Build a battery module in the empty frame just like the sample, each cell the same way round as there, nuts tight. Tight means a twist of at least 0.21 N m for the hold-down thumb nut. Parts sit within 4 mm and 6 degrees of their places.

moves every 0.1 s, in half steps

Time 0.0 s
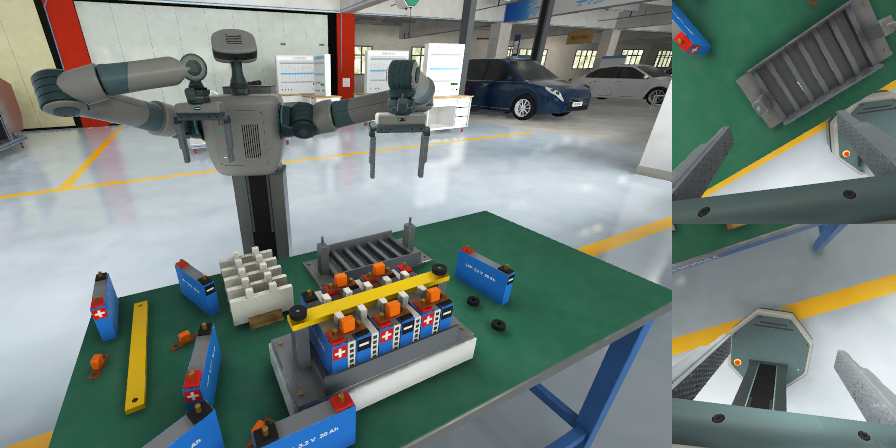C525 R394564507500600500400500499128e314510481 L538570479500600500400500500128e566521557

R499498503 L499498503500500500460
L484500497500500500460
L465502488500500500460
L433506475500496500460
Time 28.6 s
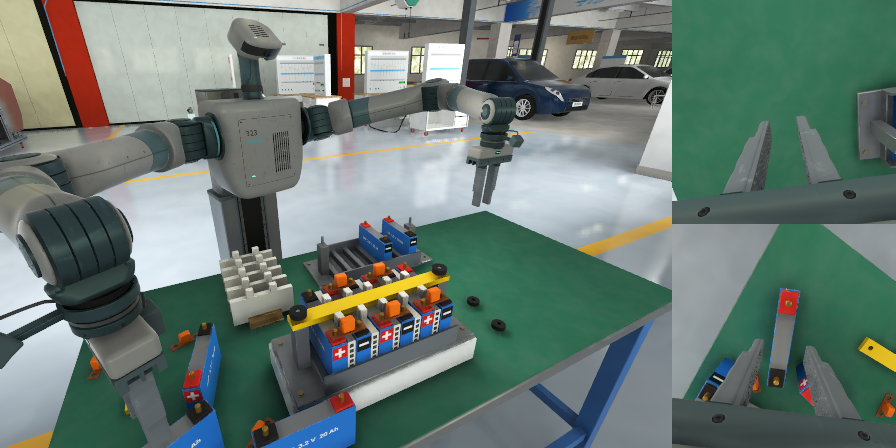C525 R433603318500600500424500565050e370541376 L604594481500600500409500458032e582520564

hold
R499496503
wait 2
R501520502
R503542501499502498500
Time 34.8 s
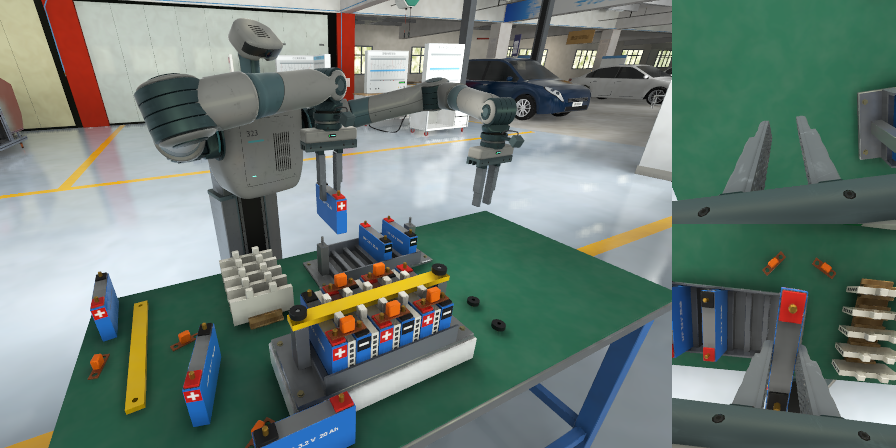C525 R490575448500600500407500462027e431515389 L604594481500600500409500458032e582519564

R516604543
R505608522
R500590506
R496564501500500500500
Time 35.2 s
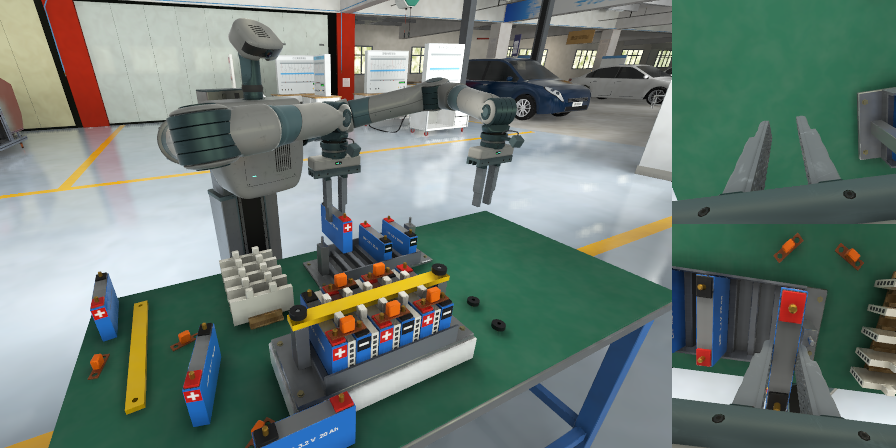C525 R493594455500600500409500458027e438525390 L604594481500600500409500458032e582519563

R496534499
hold
hold
hold
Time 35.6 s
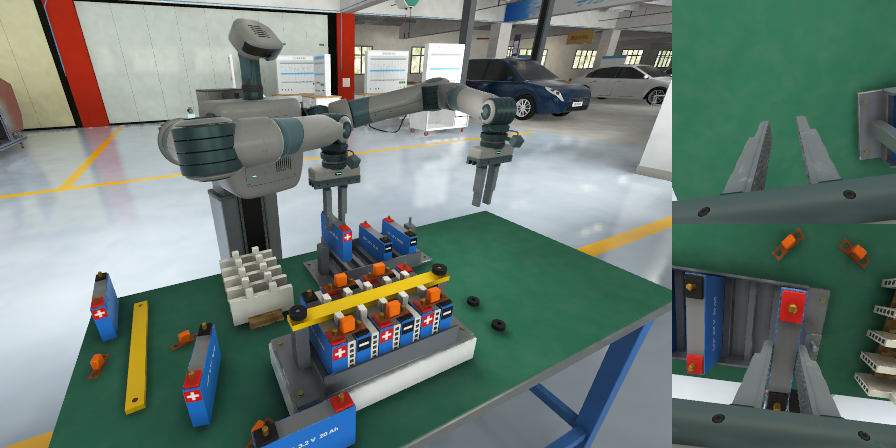C525 R493599455500600500409500458027e439529390 L604594481500600500409500458032e582519564

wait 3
R496498499
hold
hold
R497496499
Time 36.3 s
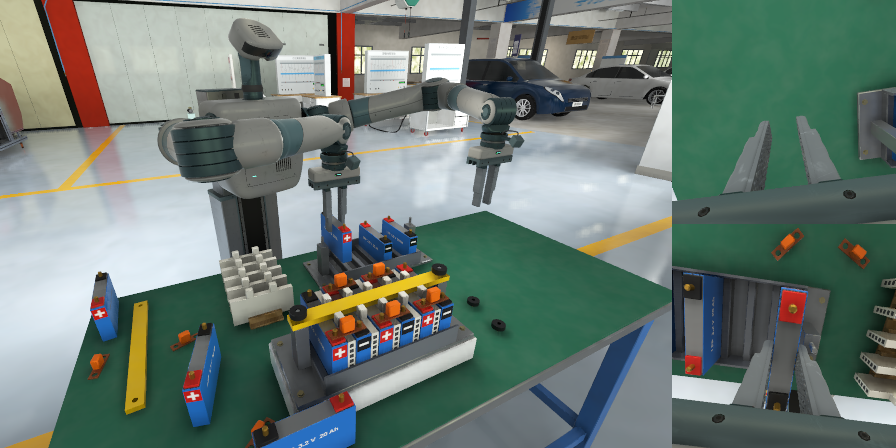C525 R493600455500600500409500458027e438529390 L604594481500600500409500458032e582519564

hold
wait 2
R496508501
R496520501
R497526503
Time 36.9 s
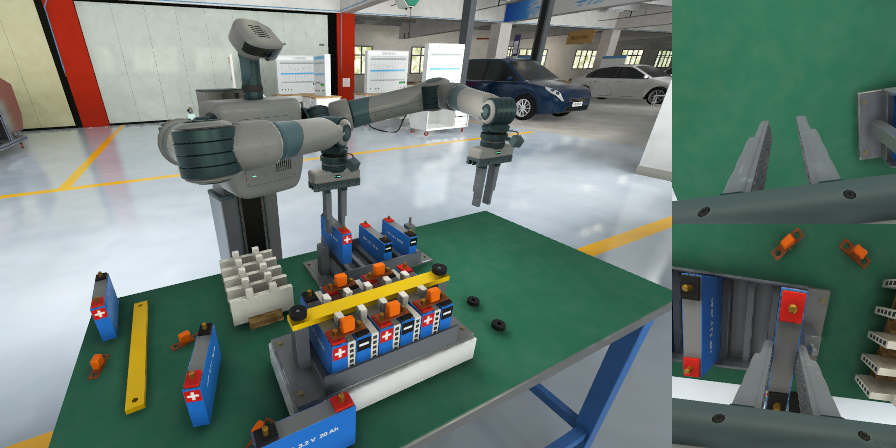C525 R493602455500600500409500459027e439530389 L604594481500600500409500458032e582519564

R499522503
R499520503
R498520501
R496526499
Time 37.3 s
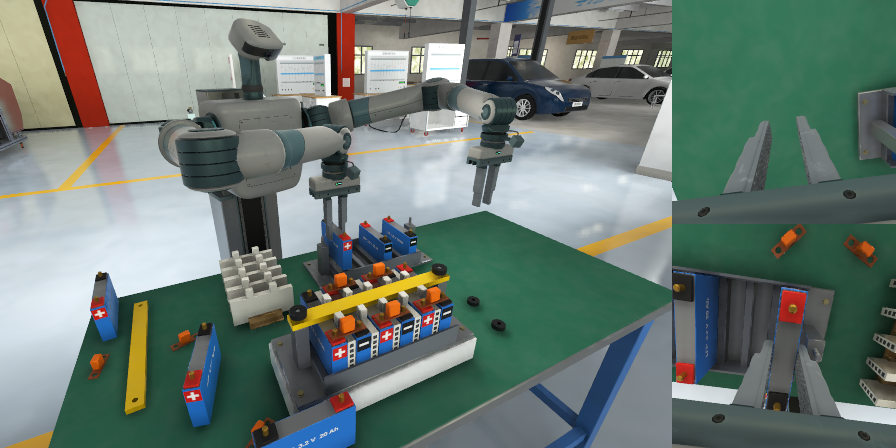C525 R493606455500600500409500458027e439534389 L604594481500600500409500458032e582519564

R496530499
R496534499
R496532501
R498528501
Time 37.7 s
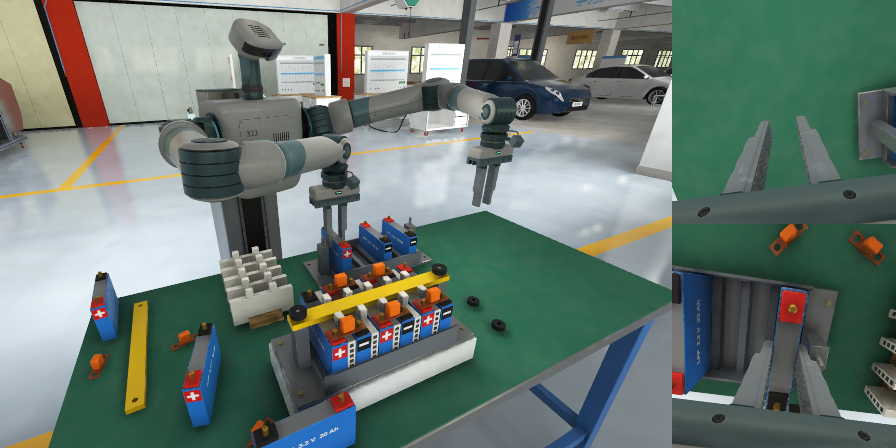C525 R493613455500600500409500458027e439538389 L604594481500600500409500458032e582519564

R498520501
hold
hold
hold
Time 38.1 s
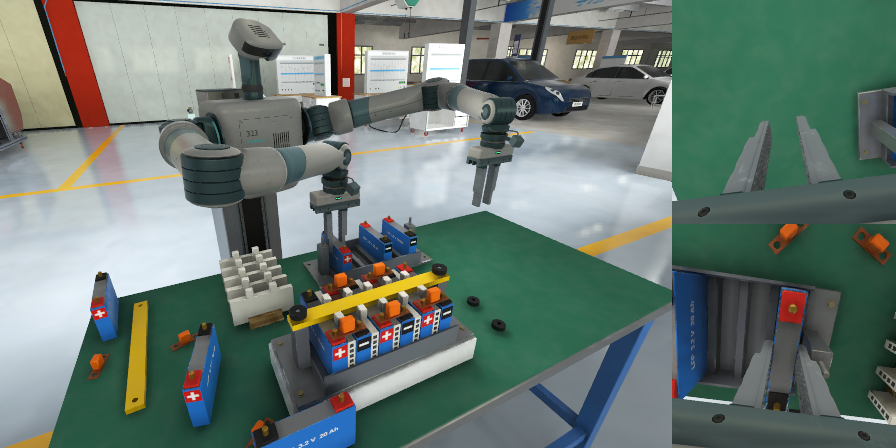C525 R493616455500600500409500458027e439540389 L604594481500600500409500458032e582519564

R496500501500498500510
R496494501500498500505
R496478501
R498456501e498464501
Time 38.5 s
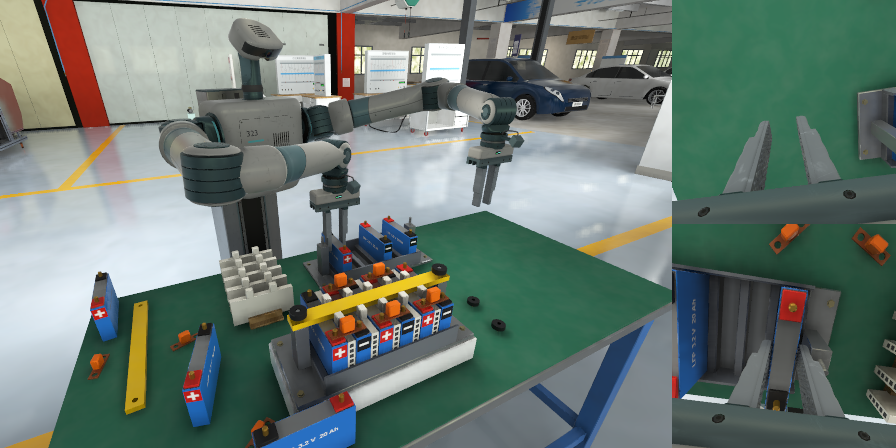C525 R493614455500600500409500458032e439540389 L604594481500600500409500458032e582519563

R498422501
R497396497
R494390481500504500500
R492400456500508500518
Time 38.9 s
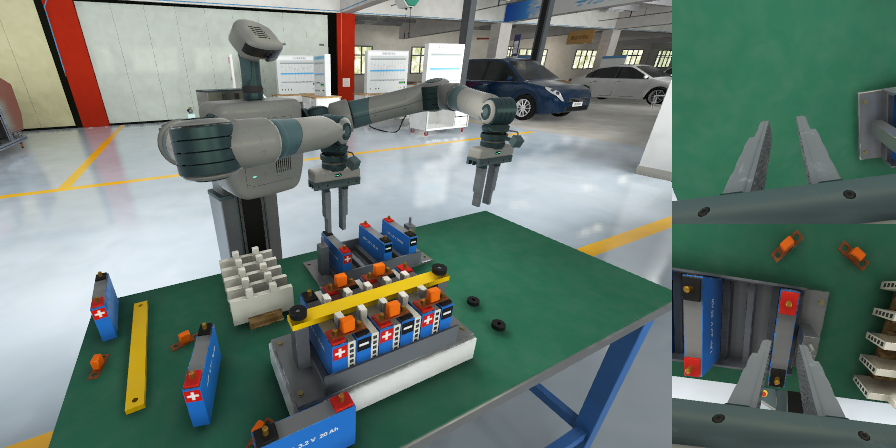C525 R493600454500600500409500458032e438529389 L604594481500600500409500458032e582519563

R490418423500518500500
R486436397500526500500
R485452381500536500500
R483464375500542500500
